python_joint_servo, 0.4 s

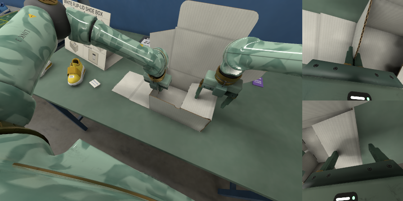R joints 110 18 -112 91 125 -85 96, 508 -68 108, 0 0 -100, -3 -100 0, 94. L joints 107 34 -119 106 90 -69 96, 525 158 51, 29 -1 -96, -4 -100 0, 3. Torso joints 279. Base. Head 25 55. Camera 155 30 503, 52 24 -82, 42 -91 0
right.servo_j([1.924, 0.317, -1.950, 1.584, 2.181, -1.492, 1.671])
right.gripper.move(0.094)
left.servo_j([1.871, 0.597, -2.085, 1.857, 1.566, -1.207, 1.682])
left.gripper.move(0.003)
torso.move(0.279)
base.move(0.000, 0.000, 0.000)
head.move(0.435, 0.960)

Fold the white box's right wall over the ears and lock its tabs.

right.servo_j([1.871, 0.260, -2.023, 1.530, 2.122, -1.464, 1.674])
right.gripper.move(0.062)
left.servo_j([1.849, 0.595, -2.089, 1.847, 1.543, -1.191, 1.682])
left.gripper.move(0.000)
